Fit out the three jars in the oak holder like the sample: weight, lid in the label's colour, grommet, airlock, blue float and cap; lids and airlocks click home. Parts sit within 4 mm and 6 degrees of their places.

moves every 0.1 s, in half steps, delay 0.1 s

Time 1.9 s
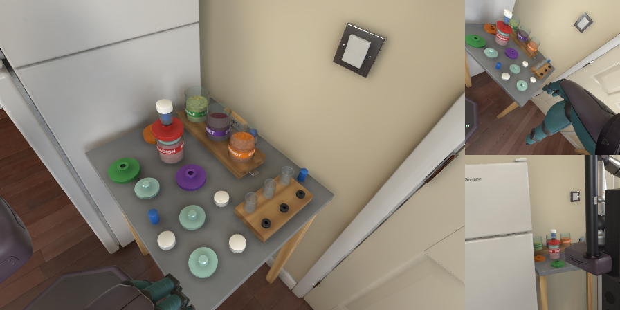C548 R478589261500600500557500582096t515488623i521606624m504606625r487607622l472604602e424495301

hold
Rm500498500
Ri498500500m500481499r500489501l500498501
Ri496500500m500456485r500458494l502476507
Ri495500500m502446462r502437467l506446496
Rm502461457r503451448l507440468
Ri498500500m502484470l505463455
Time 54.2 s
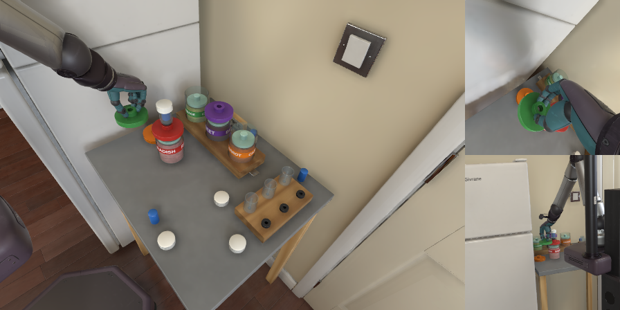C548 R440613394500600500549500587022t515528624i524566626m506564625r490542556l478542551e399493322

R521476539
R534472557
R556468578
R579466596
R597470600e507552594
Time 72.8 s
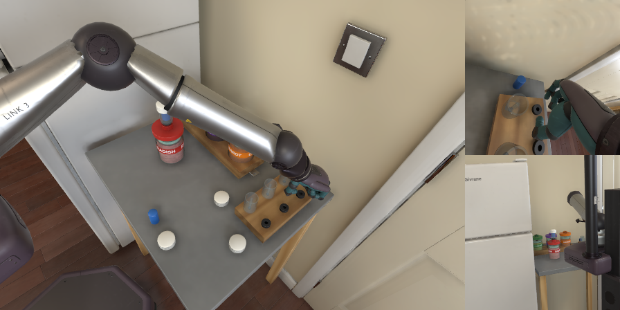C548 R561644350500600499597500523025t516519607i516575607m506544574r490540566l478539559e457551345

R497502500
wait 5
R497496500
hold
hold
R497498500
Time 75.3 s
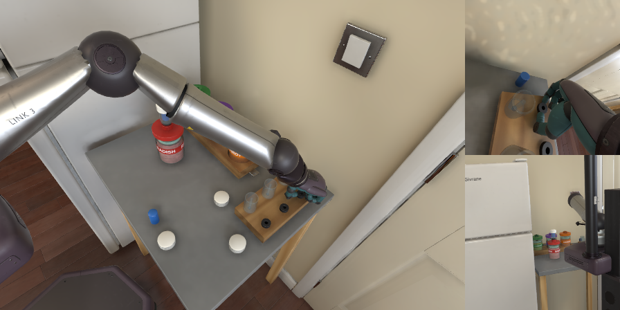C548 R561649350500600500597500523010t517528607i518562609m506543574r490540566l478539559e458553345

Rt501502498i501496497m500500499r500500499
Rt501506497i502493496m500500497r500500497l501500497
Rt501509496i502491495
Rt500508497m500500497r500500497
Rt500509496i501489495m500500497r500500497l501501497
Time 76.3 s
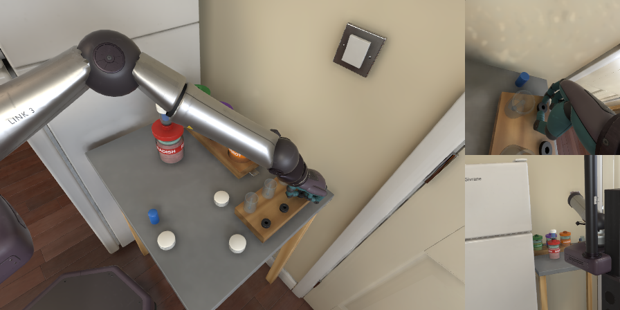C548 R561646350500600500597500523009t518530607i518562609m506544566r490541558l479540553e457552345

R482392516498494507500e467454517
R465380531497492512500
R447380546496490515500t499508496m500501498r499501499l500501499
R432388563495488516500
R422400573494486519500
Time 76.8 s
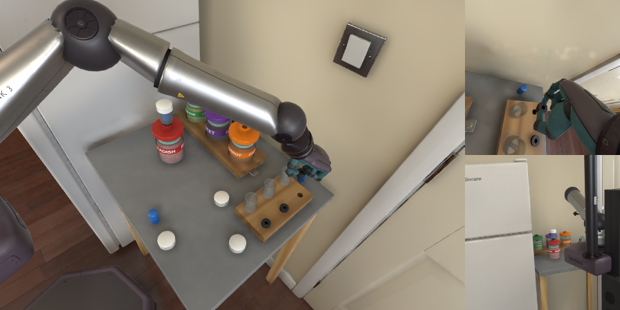C548 R554625357493600498596507528009t518530607i518562609m506544563r490542557l478541551e449541349

R414414581493486520500r500501499
R407428586493486520500e437466536
R401442591493486520500e434474539
R397454593491486519500e434480539
R396474595493486518500e437488536
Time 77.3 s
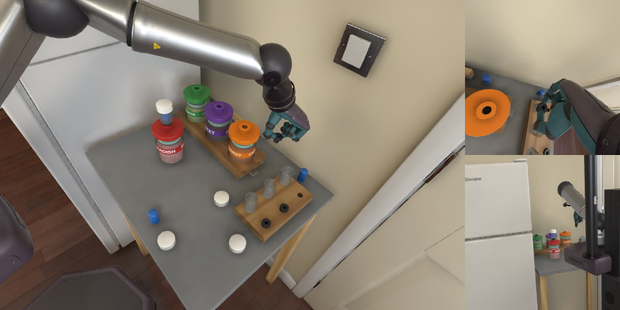C548 R535611373481598492591521536009t518530607i518562609m506545563r490542556l478542551e436533355

R402492590494488515500
R421516571495490514500
R446530548
R471528524
R487518510500498503500
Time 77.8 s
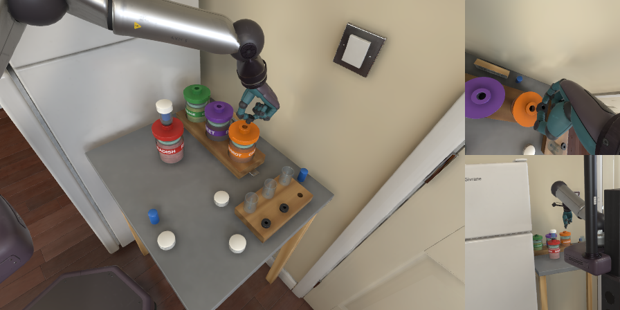C548 R521613387474596487587529541009t518530607i518562609m506545563r490542556l478542551e428533361

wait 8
R500500497
hold
hold
hold
hold
R496502498503500498500
R495506496504500495500
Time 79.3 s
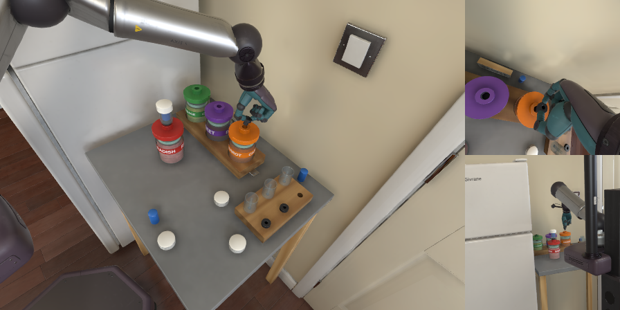C548 R520615387473596487586530541009t518530607i518562609m506545563r490542556l478542551e428534361

R494510495
R496512495
R499510498
R502508499
R503506500
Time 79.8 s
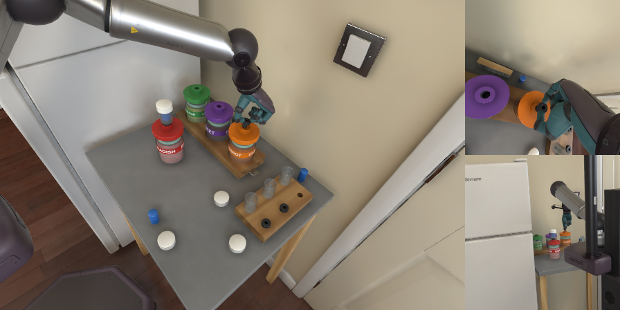C548 R520617387475596488587527542009t518530607i518562609m506545563r490542556l478542551e427533361

R503504500
R502504499504500492500
R498504497512500479500t499507496i503488493r500501500
R492506496517500465500
R489506496521500457500e453448487
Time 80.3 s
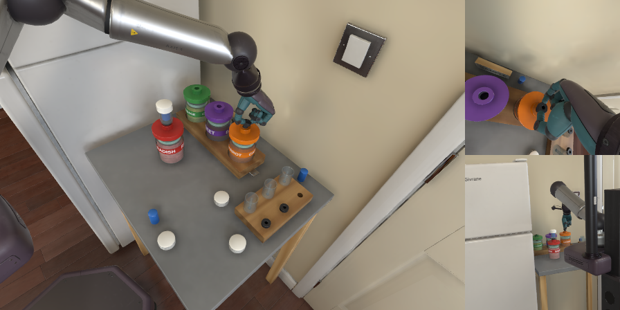C548 R521618387481598492588521543009t517530607i519562609m506545563r490543556l478542551e425531361

R490508493519502459500e464450482
R492510493513502470500
R495510494
hold
hold
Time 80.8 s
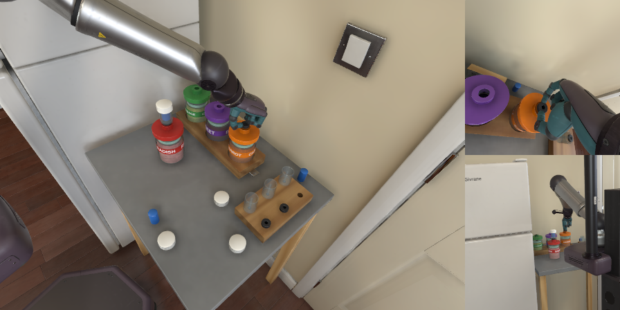C548 R520620387502600501590498543009t517530607i520562608m506545563r490543556l478542551e420524358

hold
hold
Rt500506497i500490495
R499498498t500502499i500496498
Rt500499500i500501500
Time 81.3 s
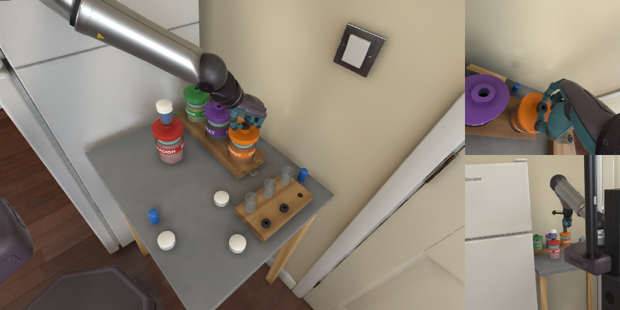C548 R520620387502600501590497543009t517530607i519562608m506545563r490543556l478542551e420524358

R500494497t500497500i501503500
R502478493t499494500i500505500
R509464481502502499500t499487501i499513499m500499505r500500503l500500502
R524460452500504500500t500491499i498510499m500499506r500500504l500499503
R543470421500508500500t500496499i498506499m500500507r500499504l501498506
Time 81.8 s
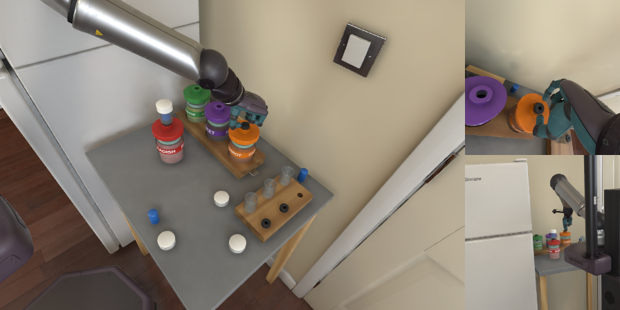C548 R521616385502600502591497542026t516518607i518574608m506544567r490543559l478541553e420522356

R559488394498512501500i498501500m500500506r500496505l500499504
R566502381498516501500t500501500m500500505r500497504l500500503e556502468
R567516376500518503500r500498503l500500502e563512471
R569526374500518503500r500500502e567520470
R567536376498518501500m500500501e572526469
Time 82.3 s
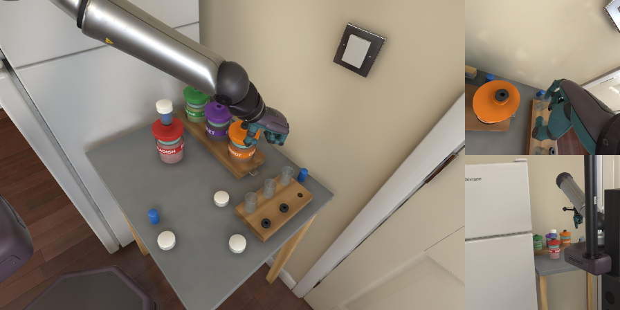C548 R533616363501600501594499533026t516519606i516575608m506544574r490539564l478540558e431522350

R565548380500518500500r500501501l501500501e575534467
R561562388500518500500r500501501e576540468
R554580398500518500500l500499501
R542596422498514501500l500499501
R528606447498512501500
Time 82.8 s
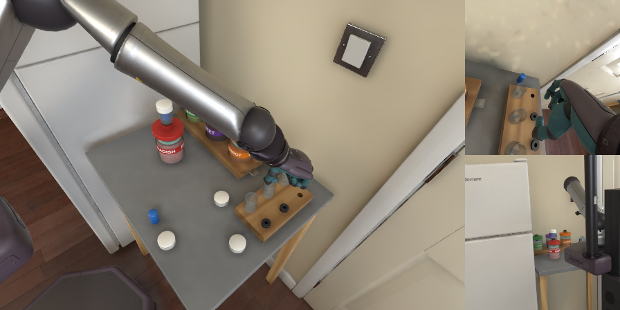C548 R545629342500600500598500522026t516519606i516575608m506544574r490540566l478539560e445530344

R515598469
R505582486
R501552494
hold
hold
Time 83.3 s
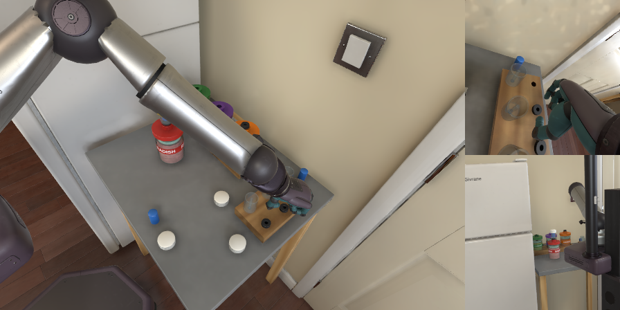C548 R548644338500600500598500519026t516519606i516575608m506544574r490540566l479539560e453537341

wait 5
R497498500
hold
hold
R497498500
hold
hold
R497508500t500505500i500495500
R497516500
R496524498i501495500
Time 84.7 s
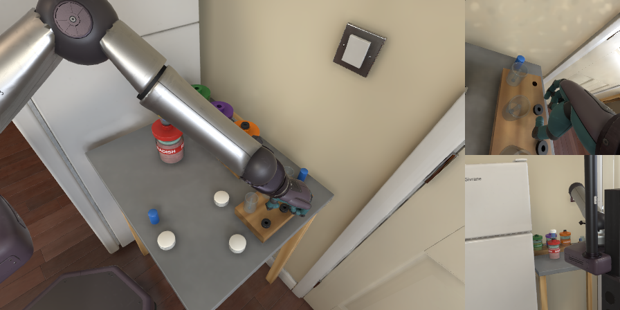C548 R547645339500600500598500519022t516521607i517573608m506544574r490540566l479539560e453537341

R497524500i501495500e509514498
R497516500t501500500i501495500e507512500
R497508500t501502500i500495500e504508502
Rt501503500i500495500e501504502
Rt500504500i500495500
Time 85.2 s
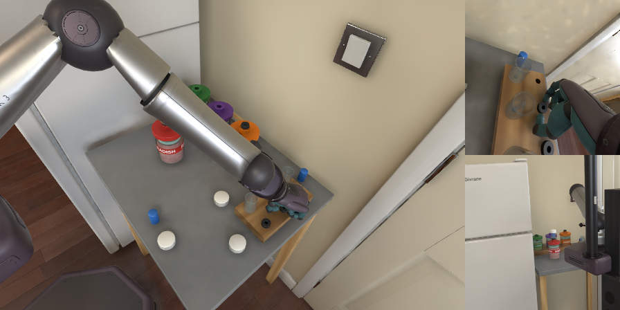C548 R547649339500600500598500519014t517525607i518564608m506543574r490540566l479539560e455539341

Rt500504500i500495500
Rt500504500i500499500
Rt500501499i500498498
Rt500504498i501494497m500500498r500500498l500500498
Rt501507496i502490495m500500497r500500497l501500497
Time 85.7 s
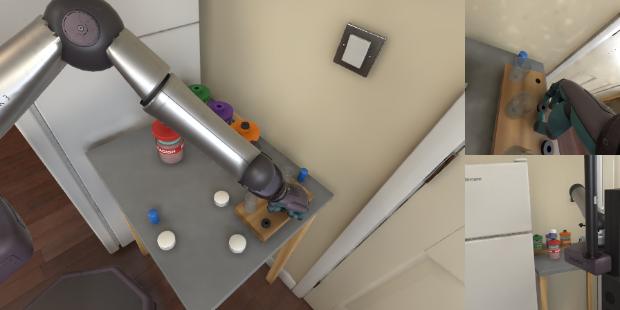C548 R547649339500600500598500519010t517528607i518562608m506543574r490540566l479539560e455539341

Rt501508496m500500497r500500497
Rt500508497i502489495m500500497r500500497l501501497
Rt500508497i502488495m500500497r500500497
R499496498m500500497r500500497l500500498
R499478498m500500497r500500497l500500498
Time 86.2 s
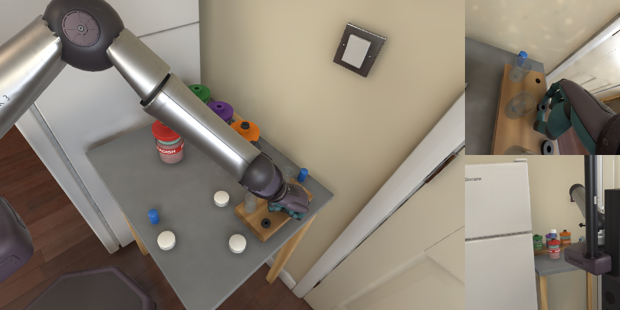C548 R547649339500600500598500519009t518529607i518562609m506544569r490540561l479540555e455539341

R498454501
R493420508501498502500m500500497r500501497l500501498
R484394519500494503500
R470382537499490506500m500500497l500501498e436452535
R457382557498488507500m500501498r499501499
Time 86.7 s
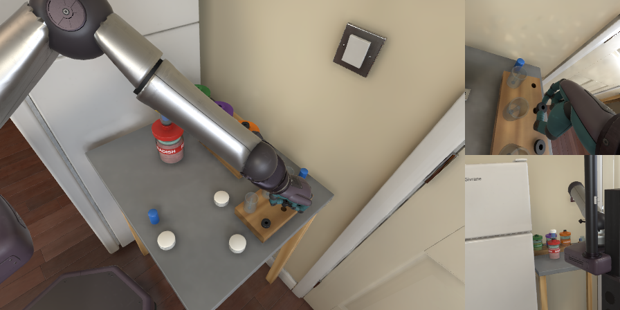C548 R546637340499600500598501521009t518529607i518562609m506544565r490541557l479541552e448532343

R444394576497488510500
R437406589497488510500
R429422600497486510500r500502499l500501499
R426434605497486510500
R422444610497484512500e425484540
